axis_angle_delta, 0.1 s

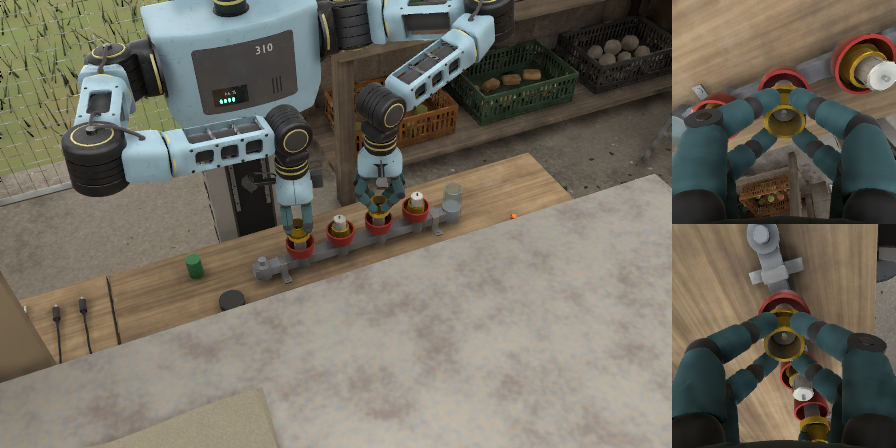R 348 8 920, 0 0 -100, -97 26 0, 8, tips 19 -12 130, 19 12 130, -19 13 130, -19 -12 130. L 350 178 920, 0 0 -100, -38 -92 0, 5, tips 19 11 130, 19 -11 130, -19 -13 130, -19 15 130. Base. Camera 1196 -219 1783, -67 24 -70, 37 93 -3

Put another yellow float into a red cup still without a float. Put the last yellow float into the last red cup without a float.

right position: 0.0 0.0 -2.3; rotation: 0.99 0.10 -0.07 0.1; gripper: 0.0; thumb: 0.0 0.7 -0.3; index: 0.0 -1.3 -0.6; middle: 0.0 -1.2 -0.5; ring: 0.0 1.3 -0.6
left position: 0.0 0.1 -2.3; gripper: 0.0; thumb: 0.0 -0.3 -0.1; index: 0.0 0.6 -0.3; middle: 0.0 0.8 -0.3; ring: 0.0 -0.8 -0.3
base: 0.0 0.0 0.0
